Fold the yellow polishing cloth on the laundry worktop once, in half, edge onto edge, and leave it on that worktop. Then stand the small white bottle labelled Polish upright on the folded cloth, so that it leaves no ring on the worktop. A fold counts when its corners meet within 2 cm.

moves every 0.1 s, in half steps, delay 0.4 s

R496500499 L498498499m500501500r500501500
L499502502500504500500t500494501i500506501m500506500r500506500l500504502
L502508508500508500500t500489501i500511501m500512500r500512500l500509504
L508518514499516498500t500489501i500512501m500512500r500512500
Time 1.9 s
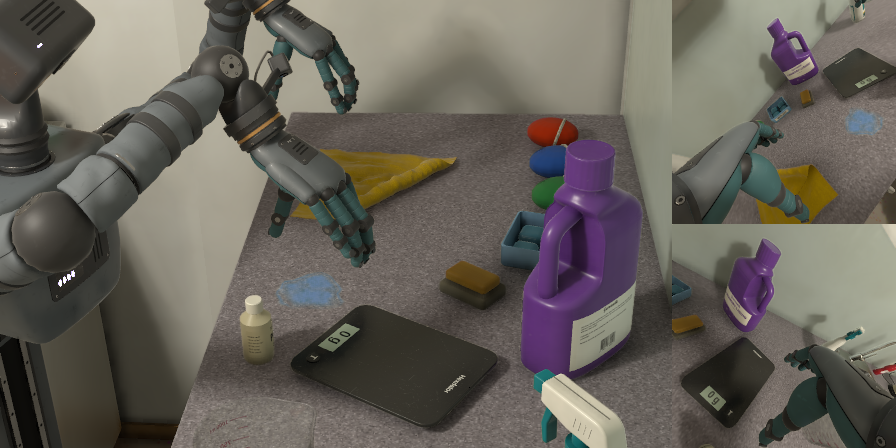C530 R488666528500600500590500456096t515488623i521606624m504606625r487607622l472604602e422639491 L482667630500600500410500544096t515512623i521394624m504394625r487393622l472396602e441674670

R498498499 L514530521499526498500t500487500i500512500m500512500r500512500
L517536526500532500500t500488500i500511500m500512500r500512500l501505503
L518538530500536500500t500488500i500511500m500512500r500512500l501510503
L518540530500536500500t500487500i500511500m500512500r500512500l501514503e496522499
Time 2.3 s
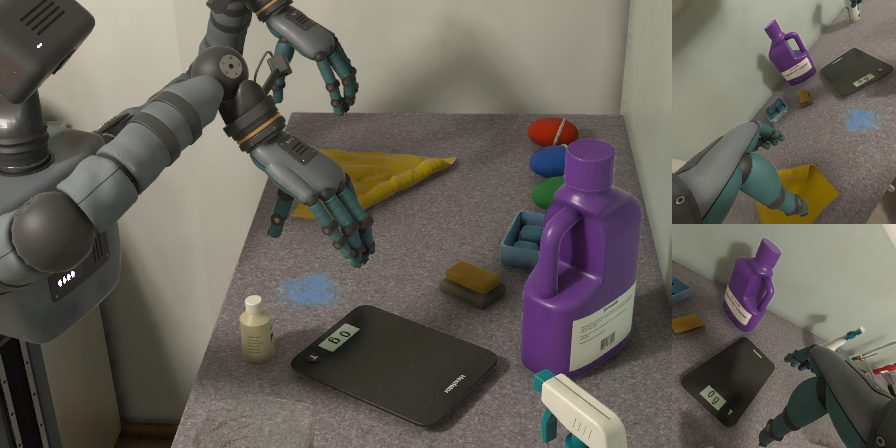C530 R488666528500600500590500456096t515488623i521606624m504606625r487607622l472604602e422639491 L483669632500600500413500550083t515502624i521405626m504404625r488404622l472403606e439676670

L520540530500536500500t500489500i500512500m500512500r500512500l500516501
L520538530501536498500t500490500i500512500m500512500r500512500l500512500
L518540530501536498500t500491500i500512500m500512500r500511500l500511500
L518540530499536498500t500491500i500506500m500505500r500505500l500505500
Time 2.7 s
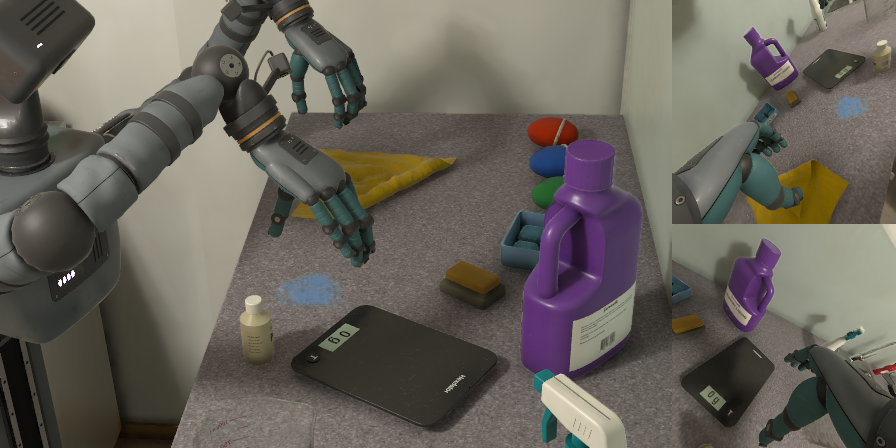C530 R488666528500600500590500456096t515488623i521606624m504606625r487607622l472604602e422639491 L488678638499600499429500571055t515488624i521418626m504418625r488418622l473414609e436681671

L521538532500536500500t500497500i500504500m500504500r500504500l500505500
L521540532502536499500t500497500l500503500
L521542532501538498500t500499499i500503499
L524550537499534498500t500493498i500505499m500503499
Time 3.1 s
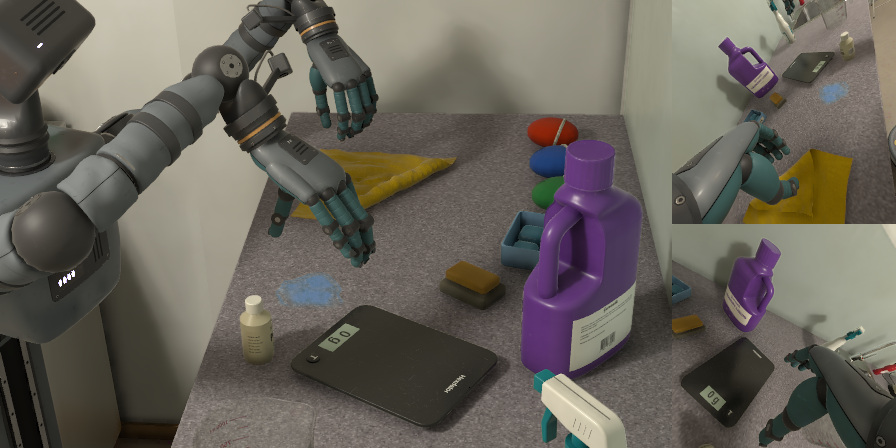C530 R488666527500600500590500456096t515488623i521606624m504606625r487607622l472604602e422639491 L492686644500600500448500585032t515478624i521431626m504431625r488431622l473427609e435682671

L530558544495526497500t500499500i500501500m500501500
L527554540495514497500t500495499i500502499m500502499
L518540530497506497500t501492498i500503499m500502499
L507522517t500501500i500498500m500499500
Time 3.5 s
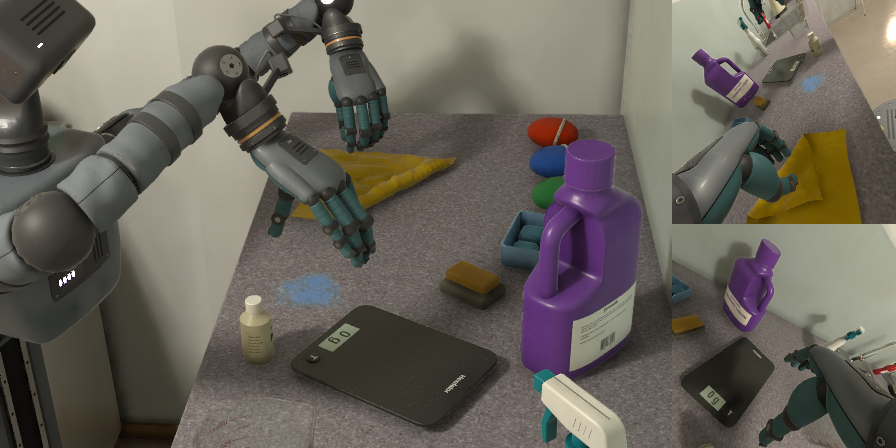C530 R488666527500600500590500456096t515488623i521606624m504606625r487607622l472604602e421639491 L499697653500600499476501597024t515473624i521435625m504434625r488433622l473431609e440679670

Lt500504501
L498498499t499506502i500496501
hold
L498498499
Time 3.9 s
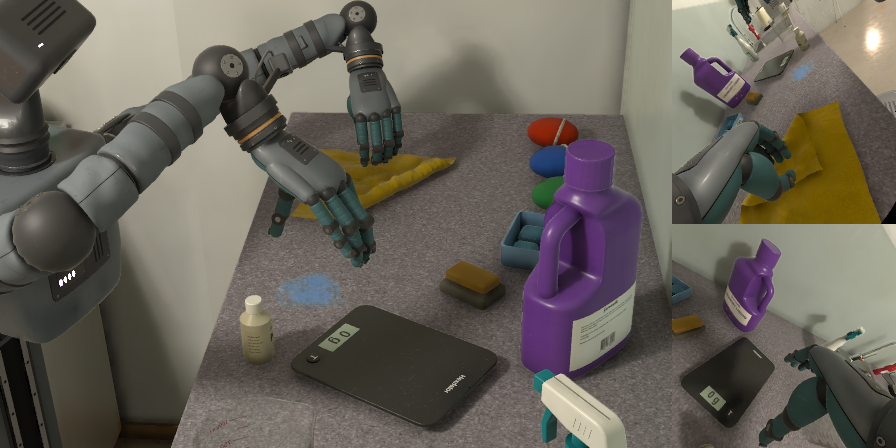C530 R488666528500600500590500456096t515488623i521606624m504606625r487607622l472604602e421639491 L504707660501600496483504598015t516467622i521438624m504436624r488433622l473431609e443677669

hold
hold
L495496495
L493496496
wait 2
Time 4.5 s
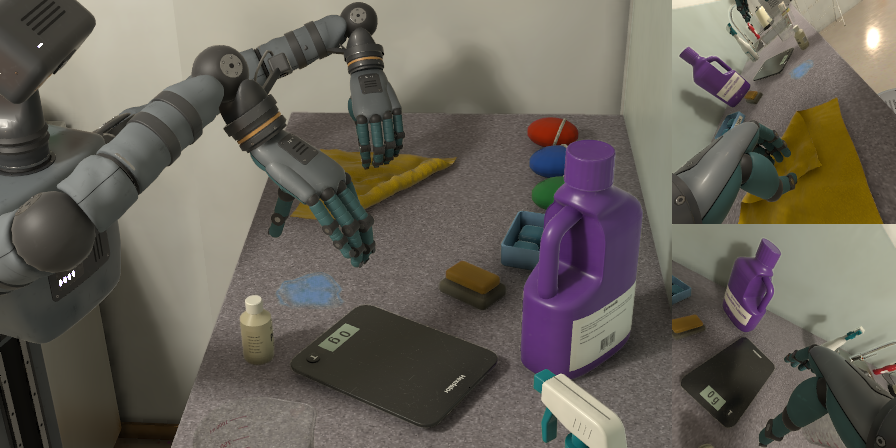C530 R488666527500600500590500456096t515488623i521606624m504606625r487607622l472604602e421639491 L504707660501600496483504598024t515473624i521434625m504434625r488433622l473431609e443677669

L498500499
L498510501498502501500
L499520502498504501500
L499530502500504500500
L498536501e503510497
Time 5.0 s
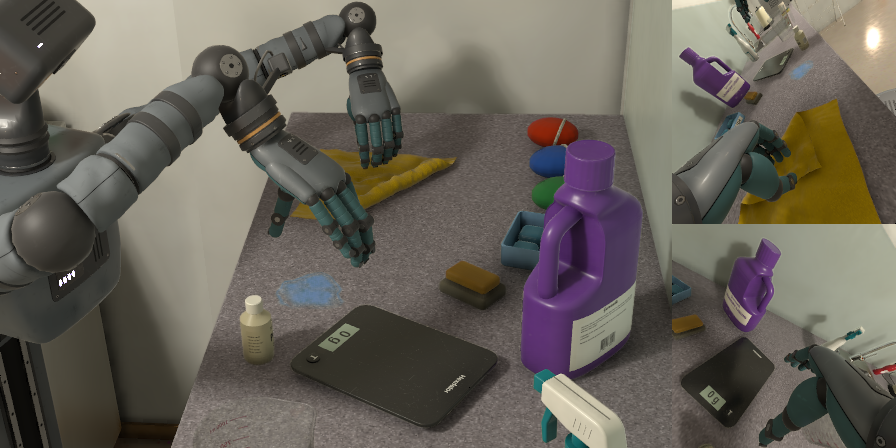C530 R488666527500600500590500456096t515488623i521606624m504606625r487607622l472604602e421639491 L503706660501600496483504598024t515473624i521434625m504434625r488433622l473431609e443677669

L498530499e501512498
L498520499
hold
L495502497
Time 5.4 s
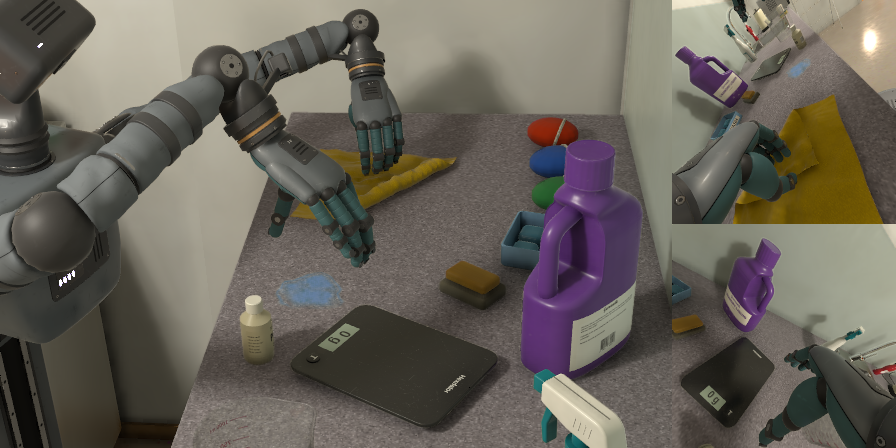C530 R488666527500600500590500456096t515488623i521606624m504606625r487607622l472604602e421639491 L504712660500600496485504599024t515473624i521434625m504434625r488433622l473431609e443678669

hold
R498500501
Lt500497500i500502500m500502500r500503500l500503500
Lt500495500i500504500m500504500r500505500l500505500
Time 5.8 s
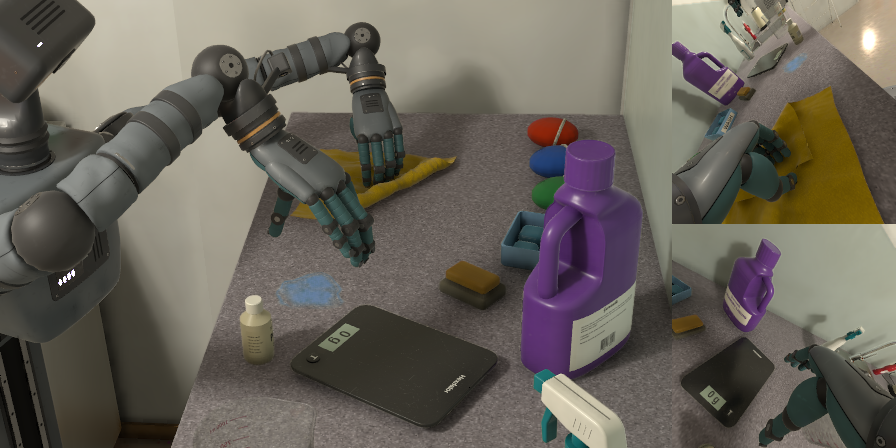C530 R488666527500600500590500456096t515488623i521606624m504606625r487607622l472604602e422639491 L504715660501600495485505599024t515472624i521434625m504434625r488433622l473431609e443679669

Li500504500m500504500r500505500l500505500
Lt500495500i500504500m500504500r500505500l500505500
Lt500496500i500504500m500504500r500505500l500505500
Lt500496500i500504500m500505500r500505500l500505500
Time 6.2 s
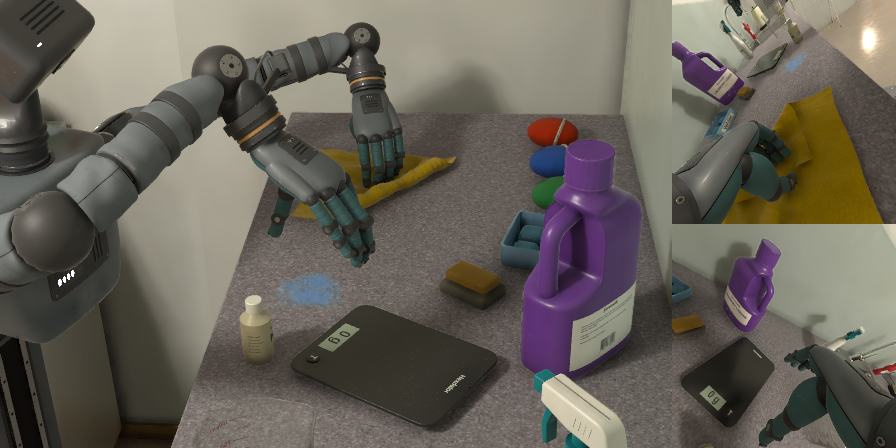C530 R488666528500600500590500456096t515488623i521606624m504606625r487607622l472604602e422639491 L504715660501600496485504599023t515472624i521435625m504435625r488434622l473432609e443679669

Lt500496500i500505500m500505500r500505500l500505500
Lt501496500i500505500m500505500r500505500l500505500
Lt501496500i500505500m500505500r500505500l500505500
Lt500496500i500505500m500505500r500505500l500506500
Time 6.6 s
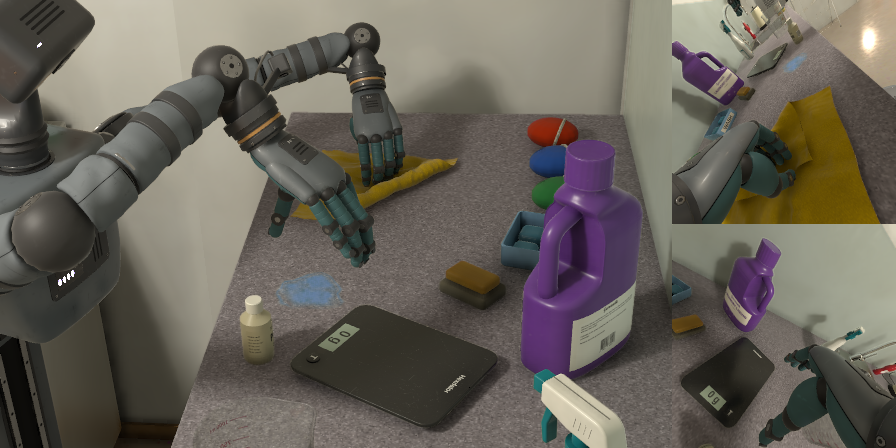C530 R488666528500600500590500456096t515488623i521606624m504606625r487607622l472604602e422639491 L504715660501600496485504599012t514467624i521440625m504440625r488441622l472439609e443679669

Lt500496500i500505500m500505500r500506500l500506500
Lt500495500i500506499m500505500r500506500l500505500
Lt500494500i500507499m500505500
L496502501t501493500m500505500
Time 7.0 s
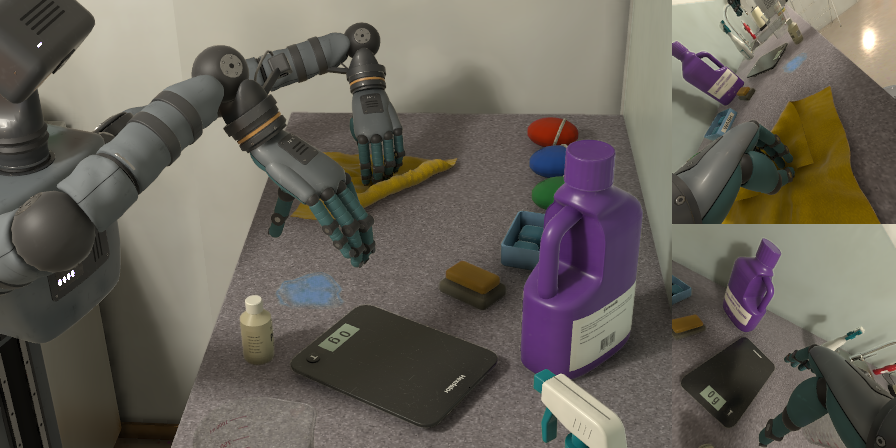C530 R488666528500600500590500456096t515488623i521606624m504606625r487607622l472604602e422639491 L504715660501600496485505599003t515463624i521445626m504446625r488447622l472445609e443679669

Lt501494498i500503499m500501499
Lt501487496i499506498m500504498
Lt502481493i499509496m500505497
Lt502480493i499510496
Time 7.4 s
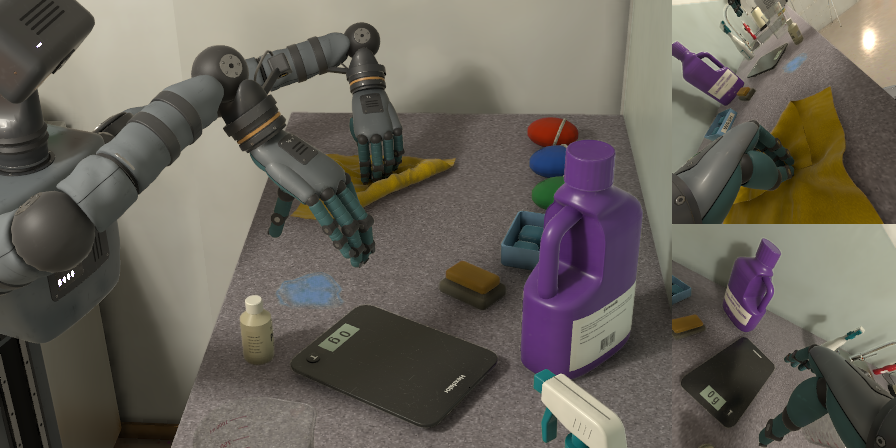C530 R488666527500600500590500456096t515488623i521606624m504606625r487607622l472604602e422639491 L504715660501600495485505599000t514461625i521449626m504451626r487453622l472450609e443679669

L496500499
L497492497500498500500
L498482494498494501500t502484494m501504498
L502468485498488499500
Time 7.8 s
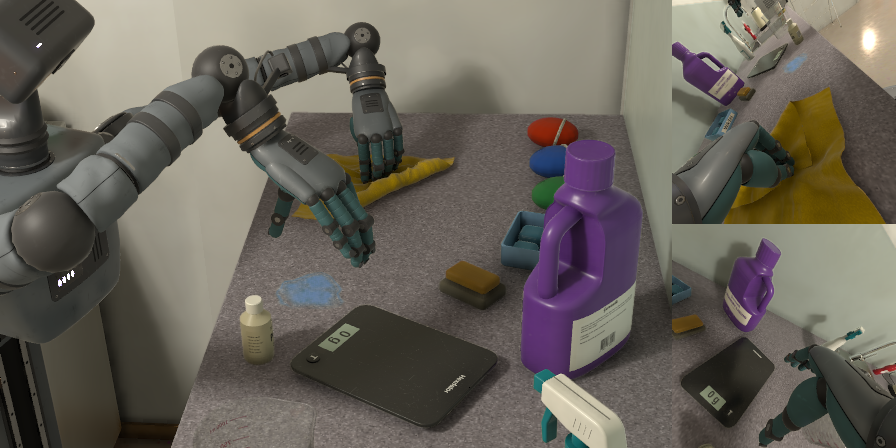C530 R488666528500600500590500456096t515488623i521606624m504606625r487607622l472604602e422639491 L504715660501600495485505599000t514460625i521450626m504452625r487453622l472451609e443679669

L506460478498480499500i497509496
L510462475496478499500
L510468475496478499500
L507476480498482499500t501504501i500501499m500496500r500496500l500497500
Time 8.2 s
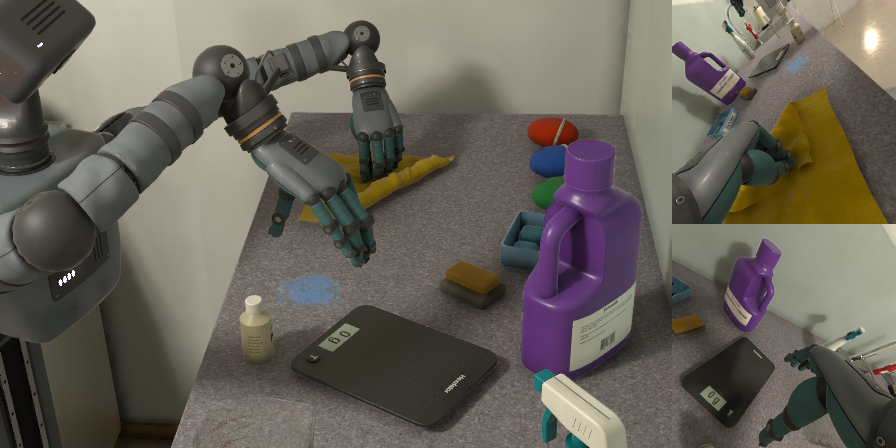C530 R488666528500600500590500456096t515488623i521606624m504606625r487607622l472604602e422639491 L504714660501600495483505598000t514453623i523451625m503453625r487453622l472451609e443679669

L503484487498488499500
L498492492t502502500i500503499m500498500
L497496497t501498499i499505498
Lt501500500i499504499
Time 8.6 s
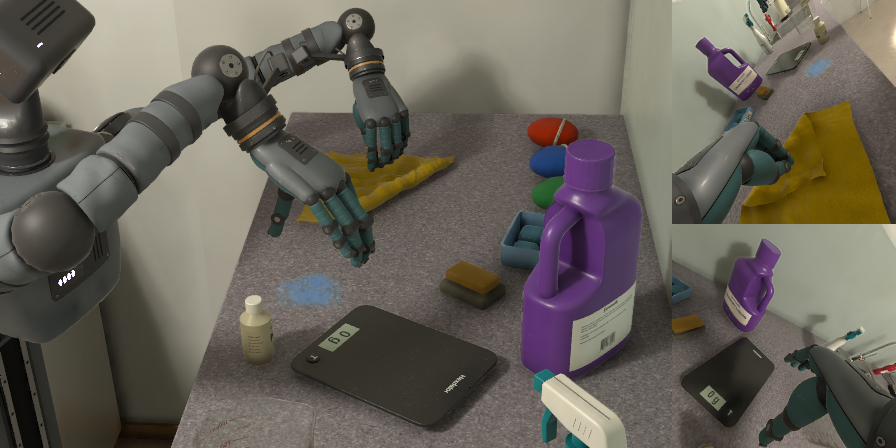C530 R488666528500600500590500456096t515488623i521606624m504606625r487607622l472604602e422639491 L507705654503600492467508594000t513453623i521448626m504453625r487453622l472451609e441681669

hold
Lt501501500m500499501
Li500503499m499498501
Lt501502500
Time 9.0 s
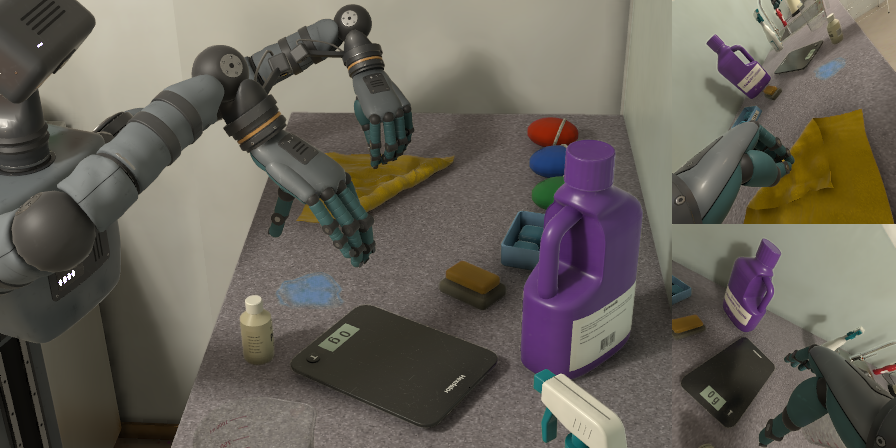C530 R488666528500600500590500456096t515488623i521606624m504606625r487607622l472604602e422639491 L508704653503600492463509593000t514453623i522447626m504451625r487450622l472448609e441681669

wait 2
Lt500501499
Lt500500499
L494500500t500501500l500499500
L485504504502508501500t500505501i500498500m499495501r500496500l500496500
L473510509506518500500t500513502i501489502m499490501r500489500l500491500
L464518514509526502500t500518501i501488500m500485501r500491499l500489500
L460524515509530502500t501515501i500487500m500487500r500489500
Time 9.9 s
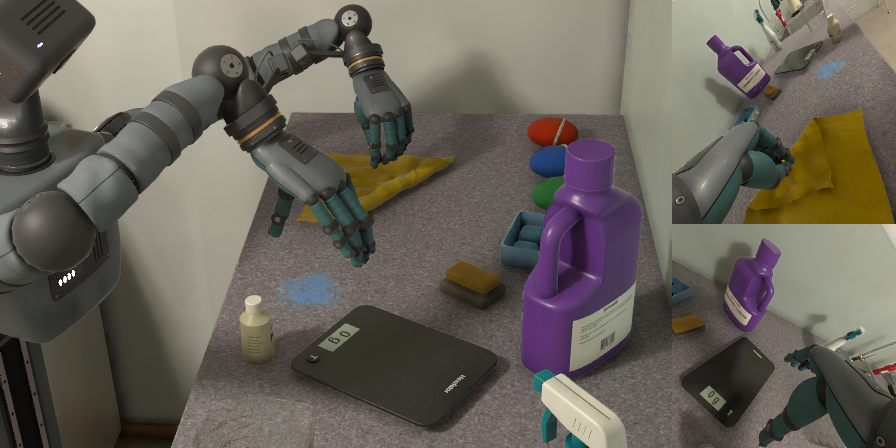C530 R488666528500600500590500456096t515488623i521606624m504606625r487607622l472604602e422639491 L508704653503600492463509593000t514454622i522448626m503451625r487449622l472448609e441681669

L472532510507520502500i499493499m501492500r500493500l500492500
L486536504502510501500t501503500
L494530500
L496522499t500499500i499501499
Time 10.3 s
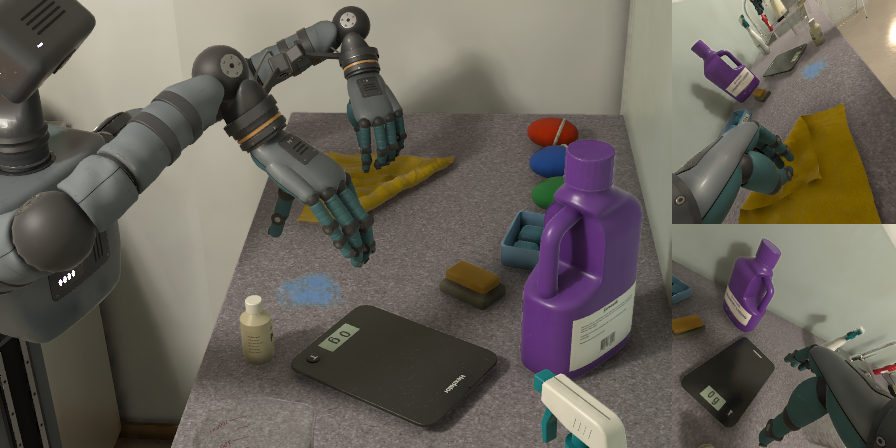C530 R488666528500600500590500456096t515488623i521606624m504606625r487607622l472604602e422639491 L503707655502600495475505597009t514465624i523440627m502442626r487441622l472440609e440682670

L498512499i499501500
hold
Li499501500m501502500r500501500l501502500
Lt501496499i500504499m501503499r500506500l501507500
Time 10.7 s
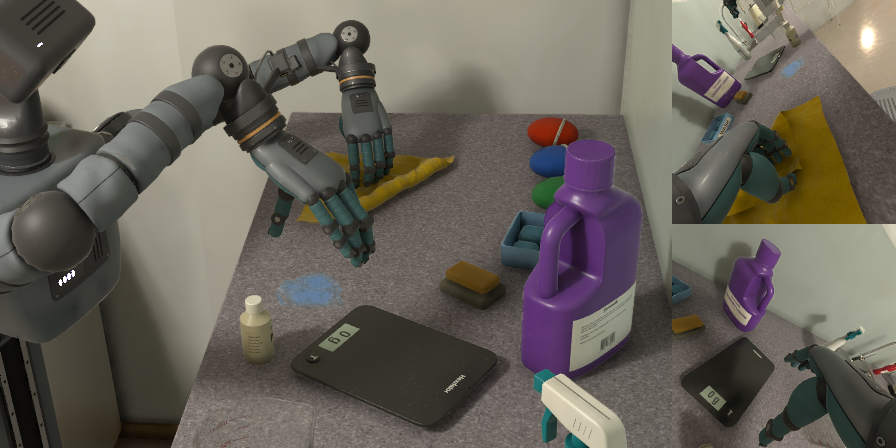C530 R488666528500600500590500456096t515488623i521606624m504606625r487607622l472604602e422639491 L499714657500600498485502599025t515473624i522433626m503434626r487435622l472432609e438684670

L496500499502500499500t501492499i500505499m501504499
L496500499t501494499i500504499r500505500
L498500499502500499500r500503500
L498500499t500501500m500501500r500502500l500502500
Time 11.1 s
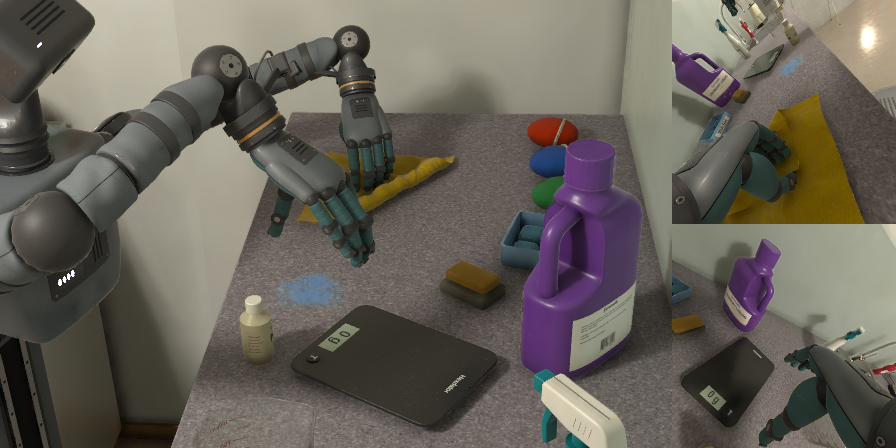C530 R488666528500600500590500456096t515488623i521606624m504606625r487607622l472604602e422639491 L499715657500600498485502599023t515472624i521434626m503434626r487435622l472432609e438684670

Lt500497500i500502500m500502500r500502500
Lt501492498i500505499m500503499
L498494499500498500500t501490497m500503499r500501500l500501500
L501480496500496500500i500505498m500503499r500502500l500502500
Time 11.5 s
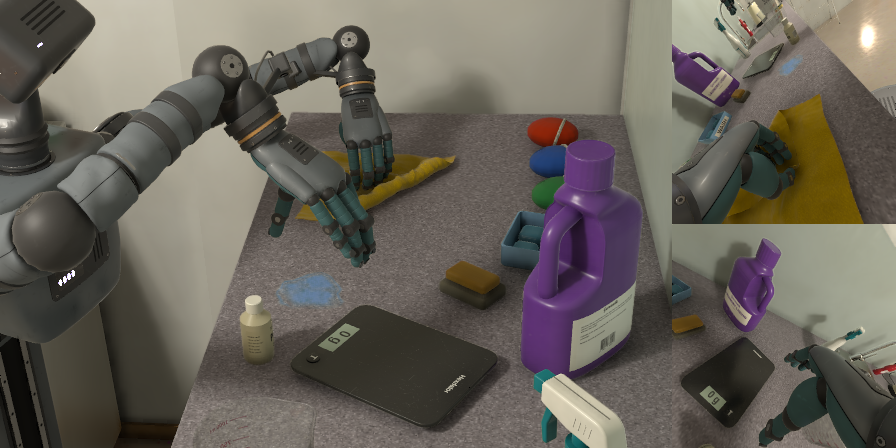C530 R488666528500600500590500456096t515488623i521606624m504606625r487607622l472604602e422639491 L500715657500600499485501599013t516466623i521439625m504438625r487441622l473439609e438685670

L508464485498488499500t500495499m500503500
L514456476495480497500
L519454470493474498500i500503500r500501500
L521454470491470498500t500497499i499504499m500502499r500502500l500502500
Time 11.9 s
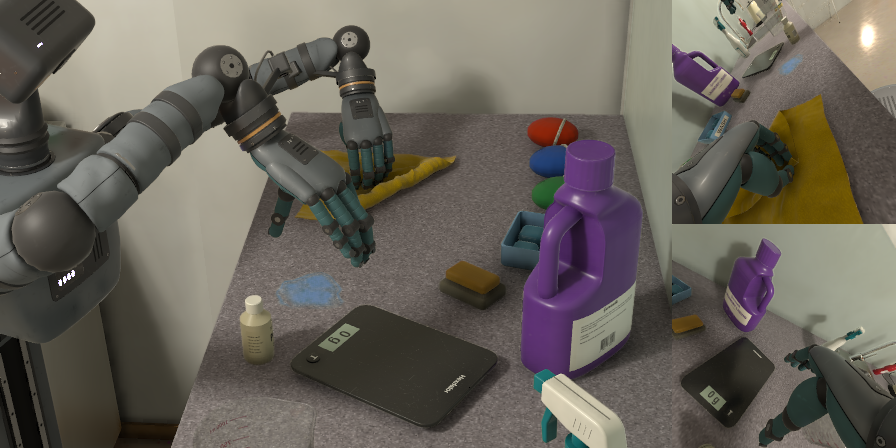C530 R488666528500600500590500456096t515488623i521606624m504606625r487607622l472604602e422639491 L500715657500600499483501599002t516459621i521443624m504441624r487443622l473441609e438684670

L516460469491466496500i499505499m500502500e497498503
L513466470493466496500t500496499r500502500e486504504
L509472471493468496500
L506472469492468494500t501495499i500505499m500501500r500501500l500501500
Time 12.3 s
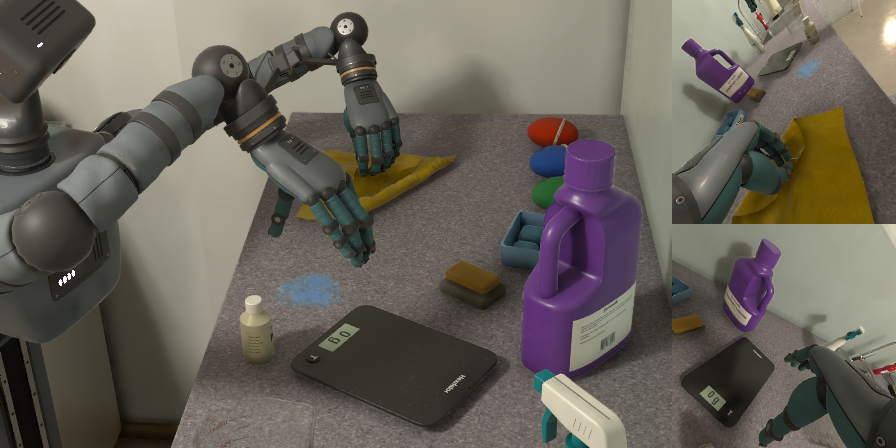C530 R488666528500600500590500456096t515488623i521606624m504606625r487607622l472604602e422639491 L504706652502600495468505595000t516457621i521443624m504444624r487444622l473442609e439684670

L502476470492466494500r500501500l500502500
L502476470495466495500t501494498i500506498r500501500
L499478471495468495500i500507498m500502500r500502500l500502500
L495482472494468493500
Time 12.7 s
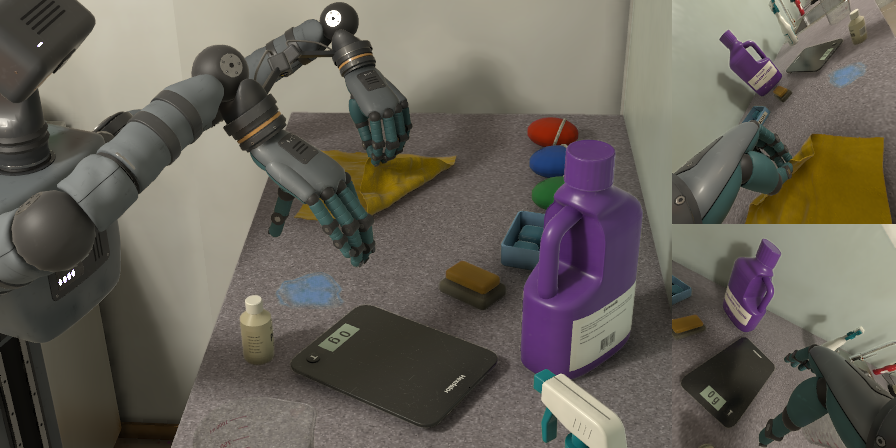C530 R488666528500600500590500456096t515488623i521606624m504606625r487607622l472604602e422639491 L507699645507599490446512583000t516457622i520444624m504445624r487447622l473444609e436686670

L489484476494468493500
L487486476494468493500t501493498r500501500
L483490476495468495500l500501500e480508503
L481490476497468495500m500501500
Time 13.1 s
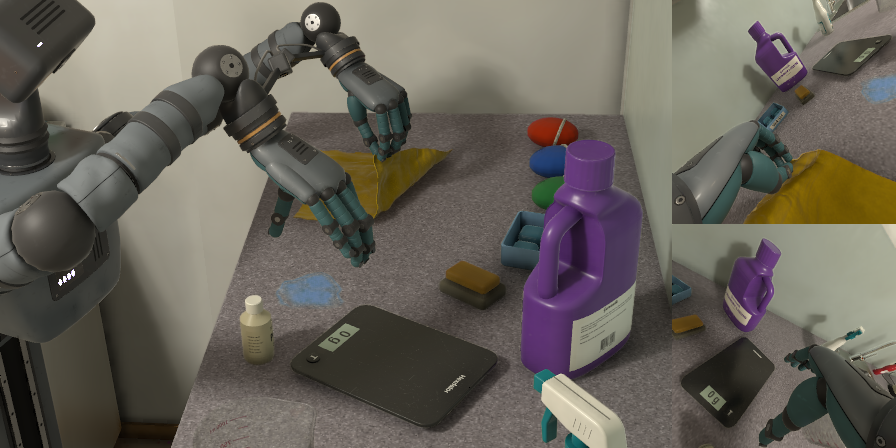C530 R488666528500600500590500456096t515488623i521606624m504606625r487607622l472604602e422639491 L508694639514598489427518566000t516458622i521444625m504447624r487448622l472446609e433689671

L478492479496468493500i499507498r500501500
L475492484495468491500t501492497
L472496489495474491500i499508497m500501499l500501500
L477498492497482495500r500501500
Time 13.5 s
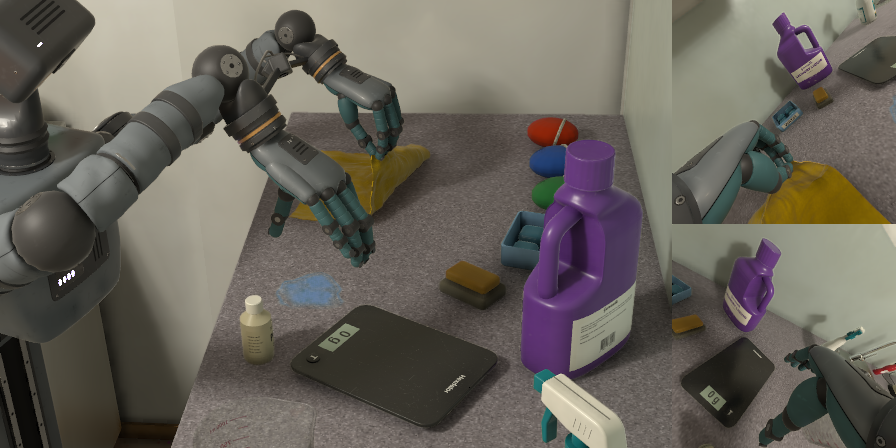C530 R488666528500600500590500456096t515488623i521606624m504606625r487607622l472604602e422639491 L507691634520597489416523549000t516457622i521444625m504448624r487449622l472447609e430692671

L484498496499490496500
L491498498499496498500m500501500
hold
hold
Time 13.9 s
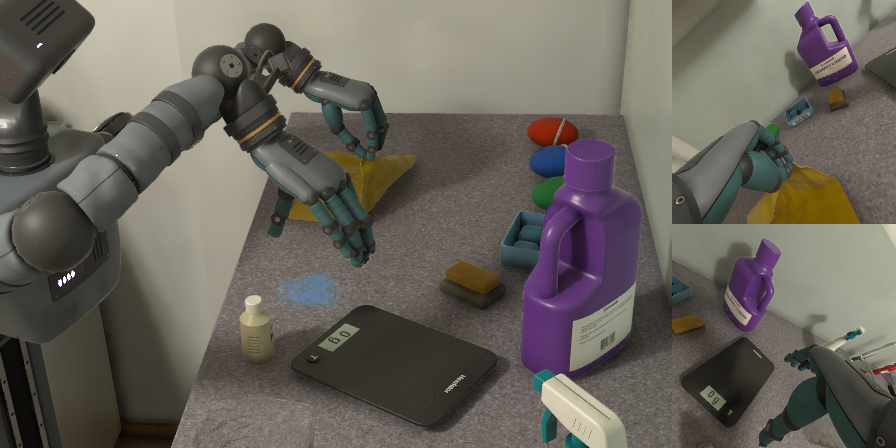C530 R488666528500600500590500456096t515488623i521606624m504606625r487607622l472604602e422639491 L501690630529595492408530526000t515457622i520445625m504449624r487450622l472448610e425696671

L484494502500502500500
L466488505499504498500
L444492507499506496500
L426502511498508494500
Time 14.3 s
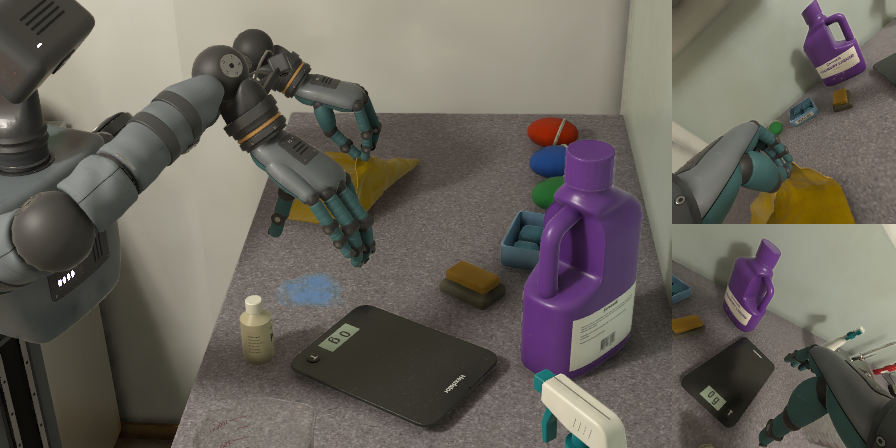C530 R488666528500600500590500456096t515488623i521606624m504606625r487607622l472604602e422639491 L500690630530595492408532523000t515457622i520445625m504449624r487451622l472449609e424696671

L423518512498508494500e438558475
L427534513498508494500e428562463
L435546513498508494500
L443552511498508494500
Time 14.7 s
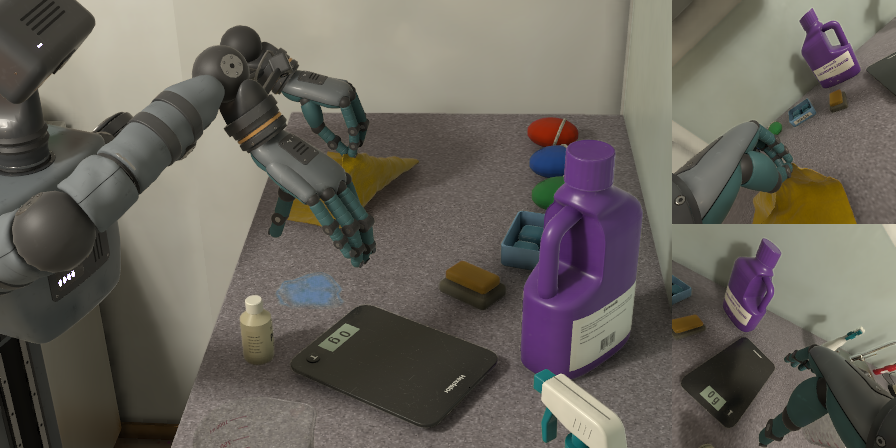C530 R488666528500600500590500456096t515488623i521606624m504606625r487607622l472604602e422639491 L492689632532594491409534526000t515457622i520445625m504449624r487451622l472449609e418703668

L455558508499506496500
L465560507499506498500
L474554505
L482544503500502500500
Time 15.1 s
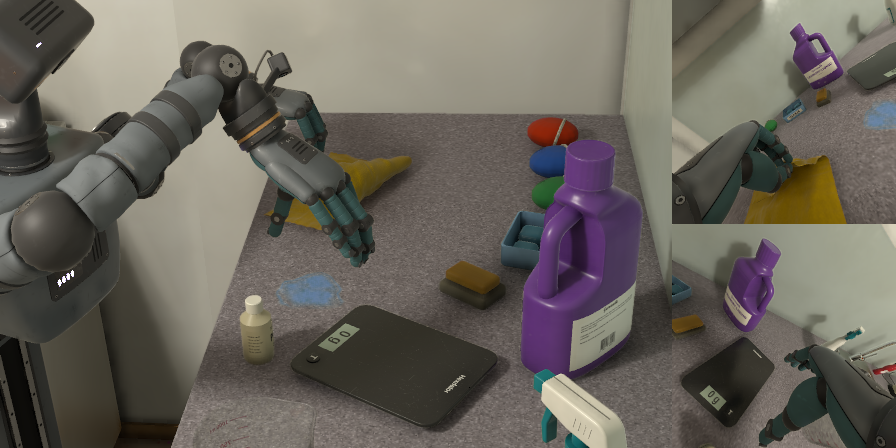C530 R488666528500600500590500456096t515488623i521606624m504606625r487607622l472604602e422639491 L479695634536592488412538530000t515457622i520444625m504449624r487451622l472449609e406714661

L490538503
L494530502
L496516501500500500500
hold
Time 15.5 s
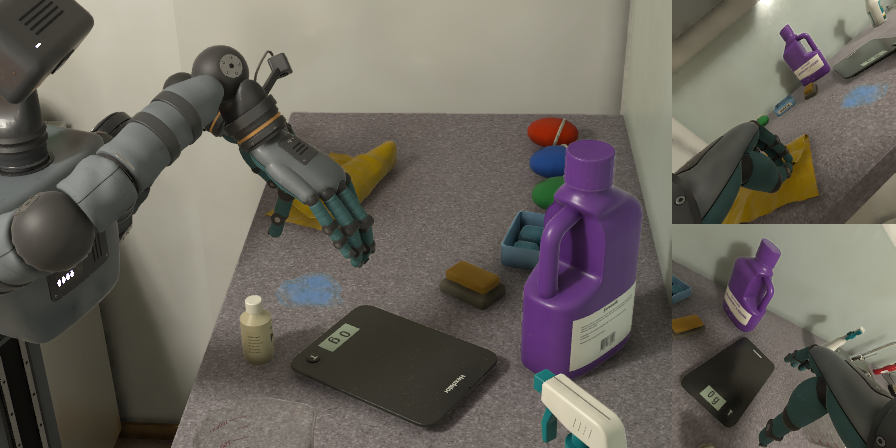C530 R488666528500600500590500456096t515488623i521606624m504606625r487607622l472604602e422639491 L471709636538591485415541533000t515457622i520444625m504449624r487451622l472449609e393727644

L498500499
hold
hold
hold
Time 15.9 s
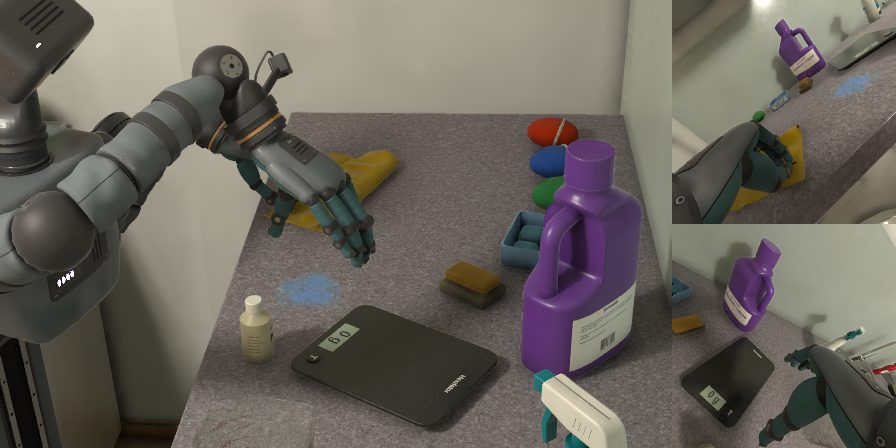C530 R488666528500600500590500456096t515488623i521606624m504606625r487607622l472604602e422639491 L470715636538591485415541533000t515457622i520444625m504449624r487451622l472449609e391729639

L499484498
L503470497501500502500
L511456495501500504500
L517448493501500504500
L526442489503500505500
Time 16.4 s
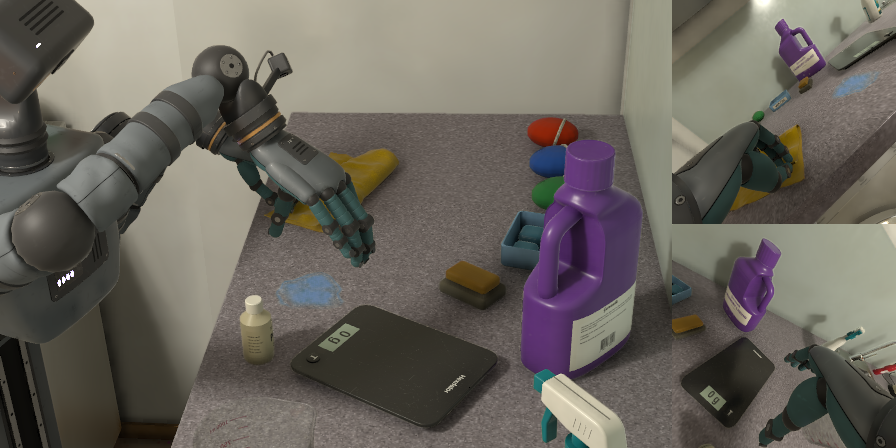C530 R488666528500600500590500456096t515488623i521606624m504606625r487607622l472604602e422639491 L470714636538591485415541533000t515457622i520444625m504449624r487451622l472449609e391729639

L533440485503500505500
L539444481502500506500
L546452479502500506500
L552462476503500505500
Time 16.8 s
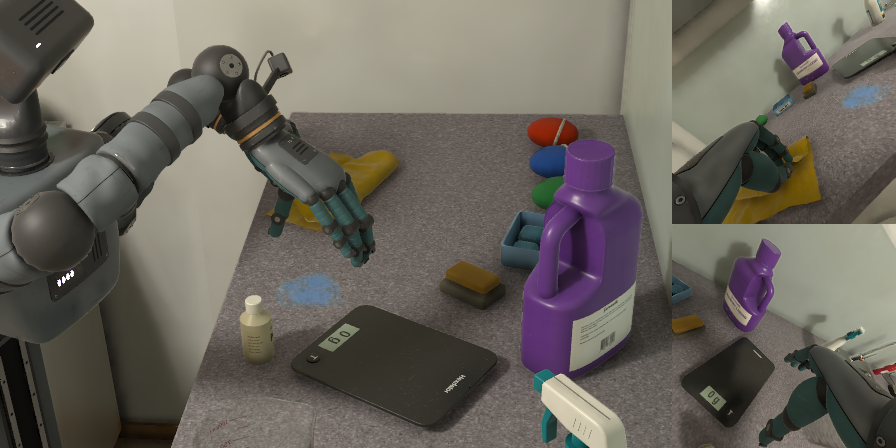C530 R488666528500600500590500456096t515488623i521606624m504606625r487607622l472604602e422639491 L474703635534593487413537534000t515457622i520444625m504449624r487451622l472449609e400720655

L553470473504500507500
L544480478502500506500
L531486485501500504500
L514492492
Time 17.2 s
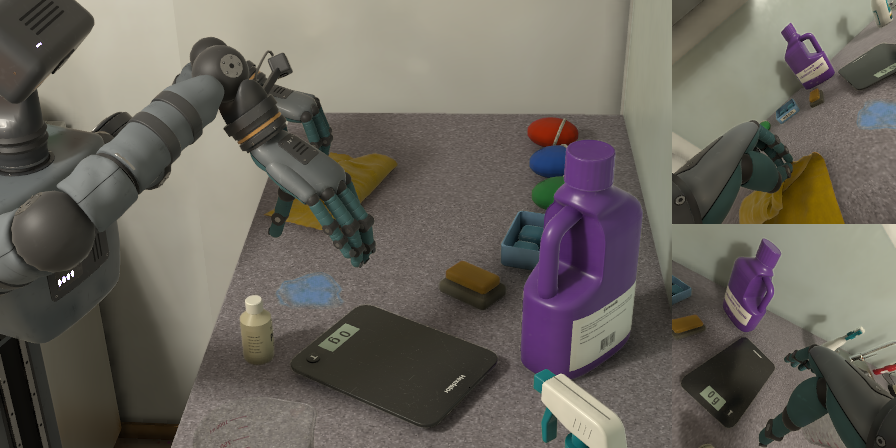C530 R488666528500600500590500456096t515488623i521606624m504606625r487607622l472604602e422639491 L485693630529595488412531535000t515457622i520444625m504449624r487451622l472449609e415706667

hold
hold
hold
L497484495
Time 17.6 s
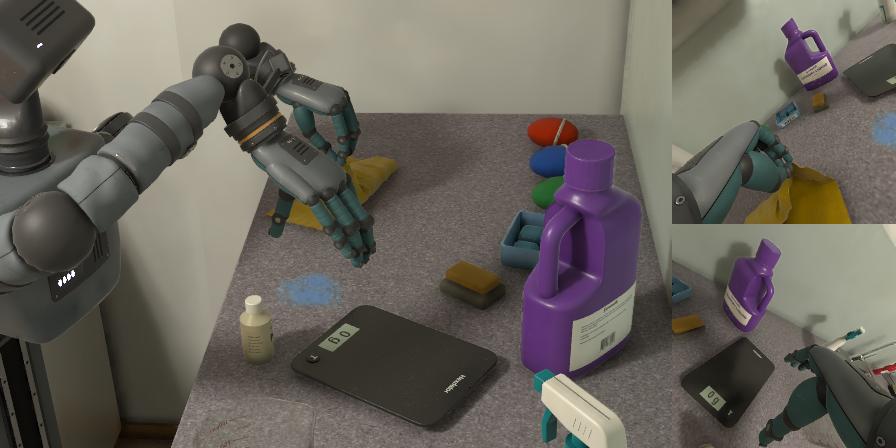C530 R488666528500600500590500456096t515488623i521606624m504606625r487607622l472604602e422639491 L492690627525596490410527535000t515457622i520444625m504449624r487451622l472449609e423698670

L495470491
L495464489
L497466490
L497480495
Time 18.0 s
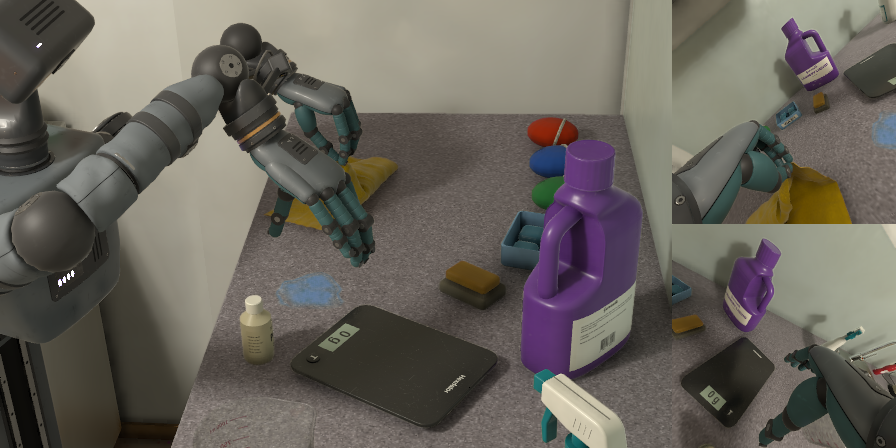C530 R488666528500600500590500456096t515488623i521606624m504606625r487607622l472604602e422639491 L492688627526596490411528535000t515457622i520444625m504449624r487451622l472449609e424697670

L497492497
hold
hold
hold
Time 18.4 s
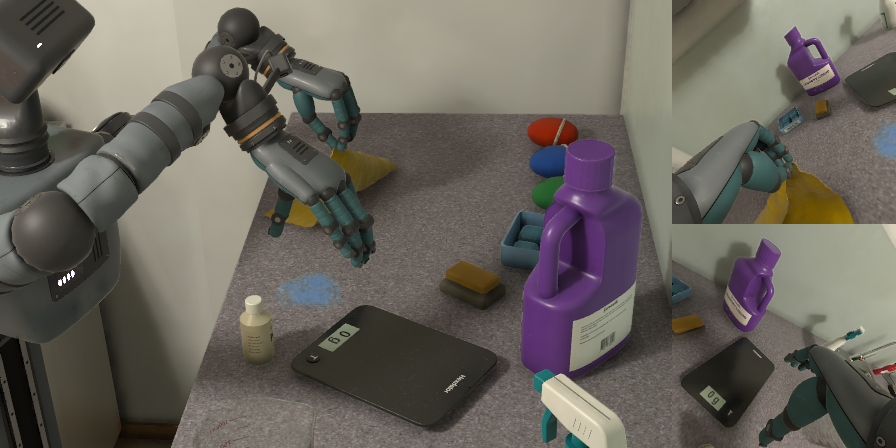C530 R488666528500600500590500456096t515488623i521606624m504606625r487607622l472604602e422639491 L492682625526596490411528535000t515457622i520444625m504449624r487451622l472449609e429693671

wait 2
L485504506
L470508512499502498500
L454514521498506494500
L443520526498508492500
L439528529498508494500
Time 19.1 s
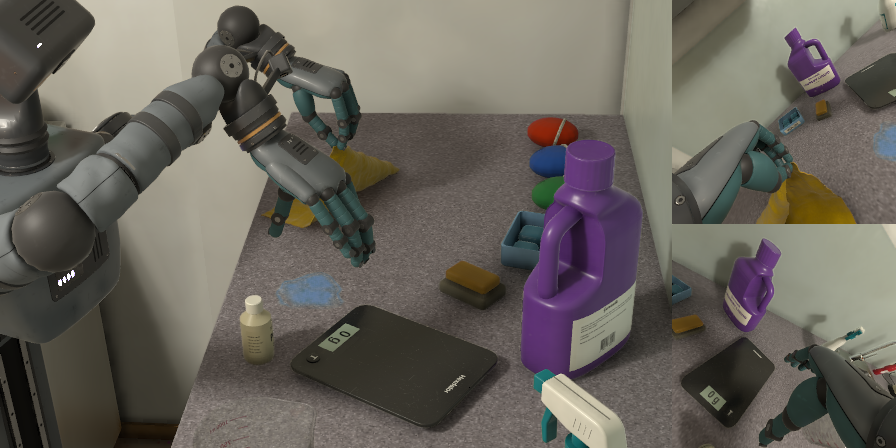C530 R488666528500600500590500456096t515488623i521606624m504606625r487607622l472604602e422639491 L492682625526596490411528535000t515457622i520444625m504449624r487451622l472449609e428693671

L441534528497508495500e442562470
L443540526496508493500
L447546525497508495500
L454552521497510495500e445556448
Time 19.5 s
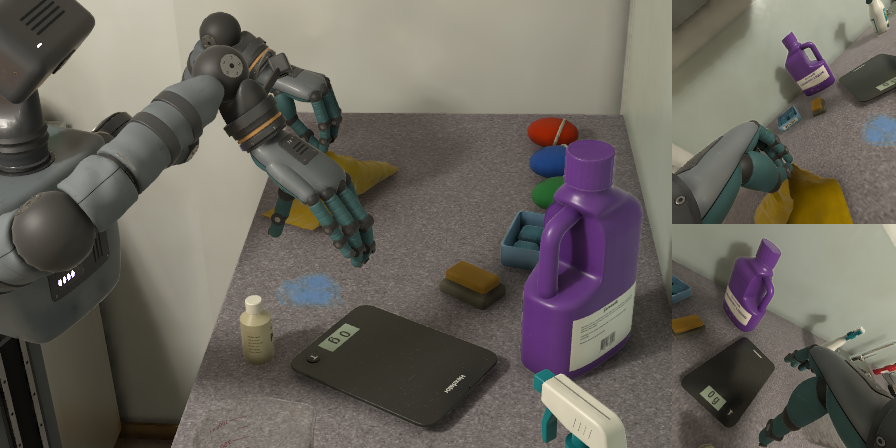C530 R488666528500600500590500456096t515488623i521606624m504606625r487607622l472604602e422639491 L482686630529595487413532539000t515457622i520444625m504449624r487451622l472449609e419706667

L460554519498508494500e434542447
L467556517499506496500e440534448
L472554512499504498500
L481546507499504498500
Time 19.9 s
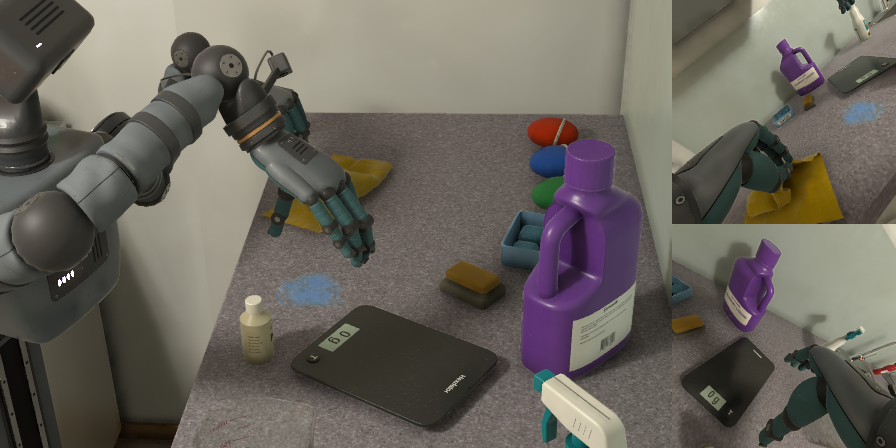C530 R488666528500600500590500456096t515488623i521606624m504606625r487607622l472604602e422639491 L471696636533593483418537543000t515457622i520444625m504449624r487451622l472449609e406720657

R498500499 L489538505
L493532504
L492526502e480506478
L494514500e483500490
